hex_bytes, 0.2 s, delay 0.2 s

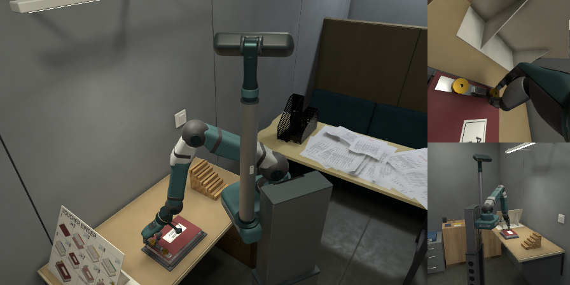R -316 1115 925, -8 97 22, -93 1 -37, 10, tips 16 29 124, 15 64 125, 7 45 63. Base. Camera 1188, -2 54 84, 100 4 0

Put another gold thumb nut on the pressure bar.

7F880B807800800800FFF800800800800800800800800800800800800
